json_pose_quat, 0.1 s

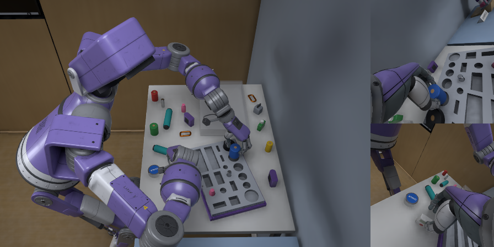R 316 -40 73, 0 0 -100, -26 97 0, 30, tips 15 24 124, 24 70 125, 6 69 125, -10 40 66. L 551 35 94, -1 0 -100, -87 49 1, 34, tips 15 -22 124, 24 -71 126, 6 -70 125, -10 -42 56. Base. Camera 350 -761 1141, 1 66 -75, 100 -1 0
{"right": {"position": [0.316, -0.040, 0.073], "rotation": [0.000, -0.130, 0.991, 0.000], "gripper": 0.030, "thumb": [0.015, 0.024, 0.124], "index": [0.024, 0.070, 0.125], "middle": [0.006, 0.069, 0.125], "ring": [-0.010, 0.040, 0.066]}, "left": {"position": [0.551, 0.035, 0.094], "rotation": [0.003, 0.504, -0.864, -0.002], "gripper": 0.034, "thumb": [0.015, -0.022, 0.124], "index": [0.024, -0.071, 0.126], "middle": [0.006, -0.070, 0.125], "ring": [-0.010, -0.042, 0.056]}, "base": [0.000, 0.000, 0.000]}

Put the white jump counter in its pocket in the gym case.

{"right": {"gripper": 0.031, "index": [0.024, 0.070, 0.126], "middle": [0.006, 0.069, 0.126]}, "left": {"position": [0.551, 0.035, 0.088], "rotation": [0.002, 0.504, -0.864, 0.000], "gripper": 0.019, "thumb": [0.016, -0.033, 0.122], "index": [0.023, -0.064, 0.124], "middle": [0.006, -0.066, 0.123], "ring": [-0.010, -0.043, 0.056]}}
